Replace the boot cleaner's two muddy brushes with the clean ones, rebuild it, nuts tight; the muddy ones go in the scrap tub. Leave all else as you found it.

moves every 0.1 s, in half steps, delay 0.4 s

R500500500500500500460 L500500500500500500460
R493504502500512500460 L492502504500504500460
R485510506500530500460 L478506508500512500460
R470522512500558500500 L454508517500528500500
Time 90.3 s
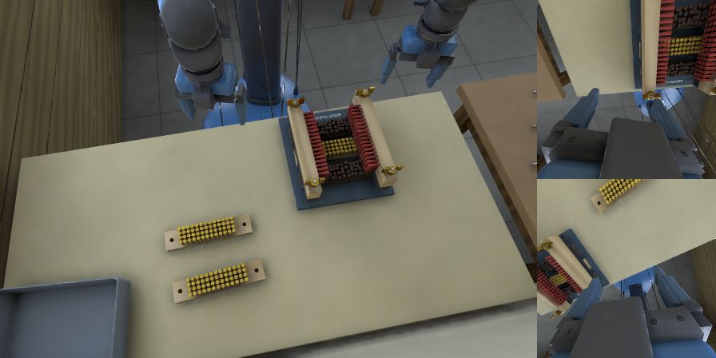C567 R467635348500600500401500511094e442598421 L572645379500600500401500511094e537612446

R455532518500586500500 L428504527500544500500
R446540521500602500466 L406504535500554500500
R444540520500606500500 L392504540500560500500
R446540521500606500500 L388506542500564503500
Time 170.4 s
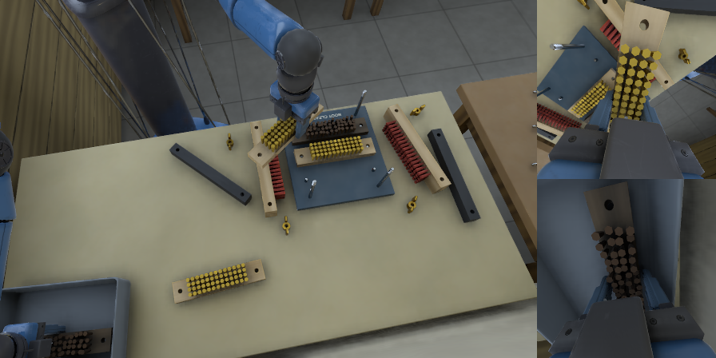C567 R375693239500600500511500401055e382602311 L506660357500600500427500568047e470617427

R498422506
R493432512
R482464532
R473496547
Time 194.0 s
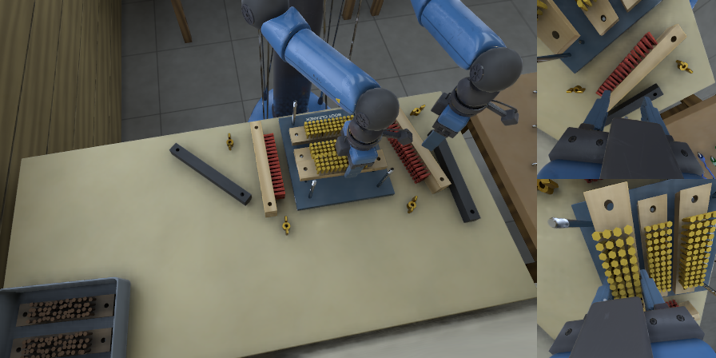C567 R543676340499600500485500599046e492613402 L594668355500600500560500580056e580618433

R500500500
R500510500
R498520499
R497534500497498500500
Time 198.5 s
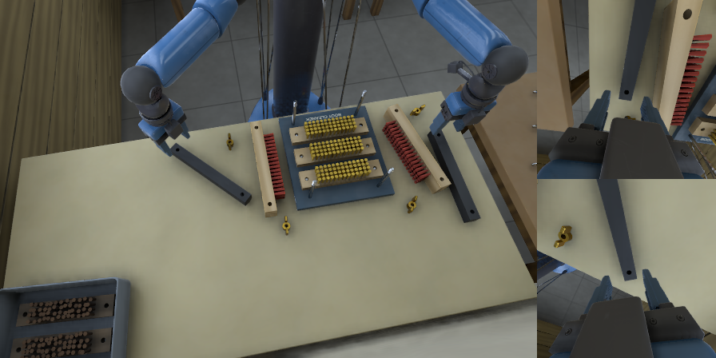C567 R431681358501600500440501420055e472618427 L610681368500600500401500484056e579618442

R500510500500500500493 L500510500500500500493
R500522500 L499522502
R501538498 L499536502
R500548500 L499548502
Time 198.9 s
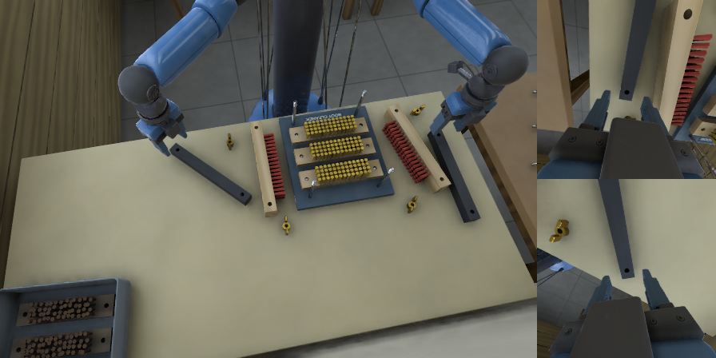C567 R430681358500600500442500419055e472618426 L610681368500600500401500484056e579618442

R500542500 L500542500
R500526500 L500526500
R500512500 L499512502
hold
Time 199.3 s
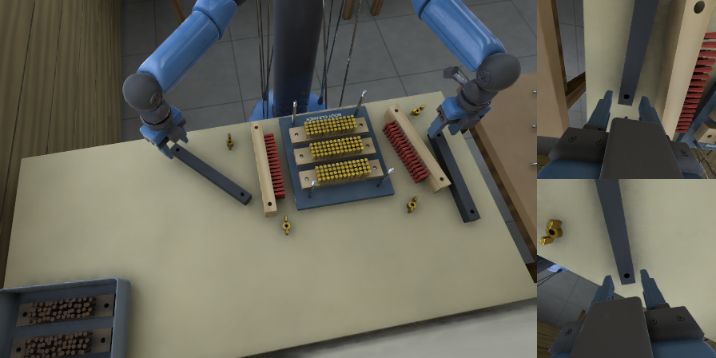C567 R430687358500600500442500419048e472618426 L610687369500600500401500484049e579618442

hold
hold
R500500500500502500460 L500500500500500500460
R500500500500502500460 L500500500500500500460
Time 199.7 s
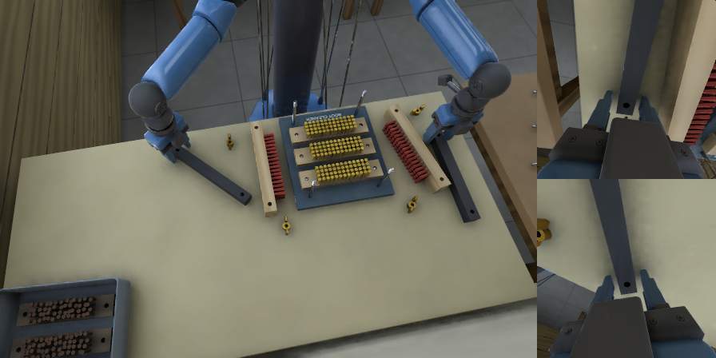C567 R430693358500600500442500419048e471618425 L610692369500600500401500484049e580618441

R500498500500500500460 L500498500500500500460
L500498500500500500460
R500500500500500500460
R500500500500500500468
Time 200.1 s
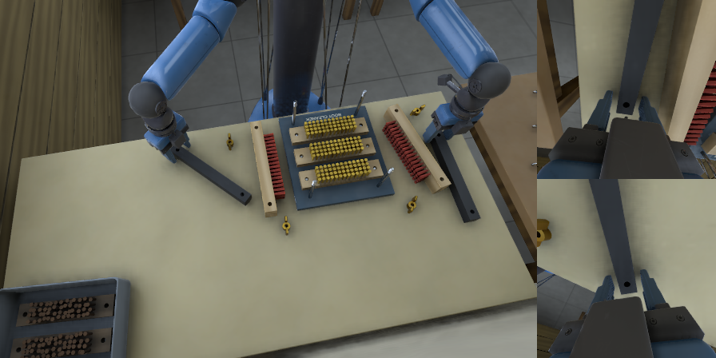C567 R430692358500600500441500419048e471618425 L610692369500600500401500484048e580618441

hold
hold
R500498500 L500498500
R500482500 L500486500
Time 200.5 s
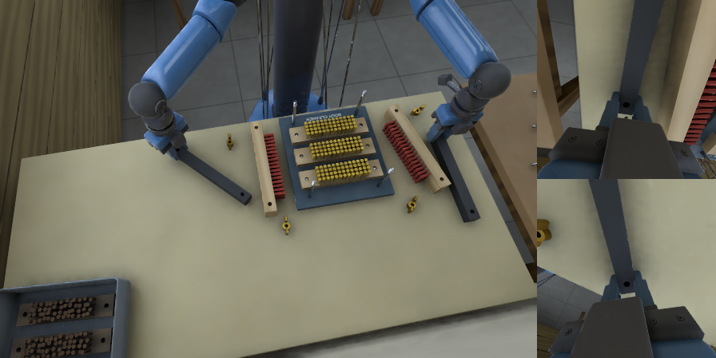C567 R430692358500600500441500419027e471618425 L610692369500600500401500484027e580618441

R500462500 L501468498
R500438500500500500500 L501444498
R506420502500502500500 L498428503
R529422508500508500500 L483424505
R557438512501516498500 L465428508
R590454518501526498500 L435442518
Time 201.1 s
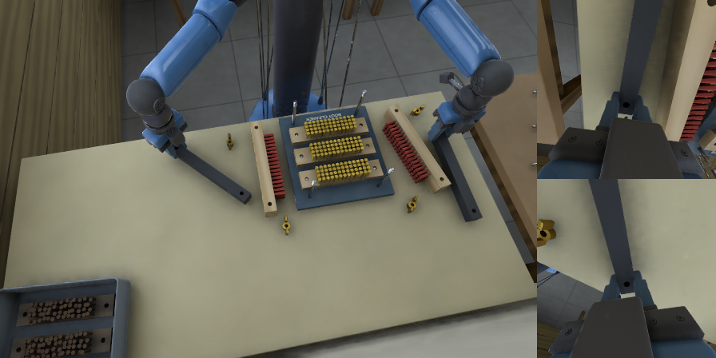C567 R430688358500600500441500419027e472618426 L610689368500600500401500484027e579618441

R614466521498532499500 L407456524500500500500
R624470524498534499500 L395462527
R625472525500534497500 L394464528
R624472524500536497500 L394464528
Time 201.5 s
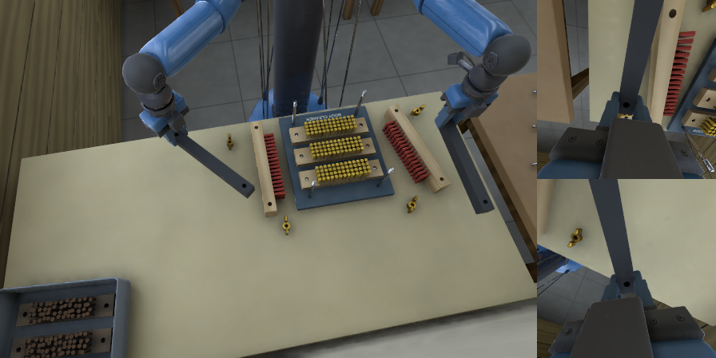C567 R437672360499600500436500423027e474618430 L606673369500600500401500484027e578618444

R624472524500536497500 L393466526
R625472522500536497500 L400470523
R625474522501534496500 L413478520
R622478522501534496500 L439496516
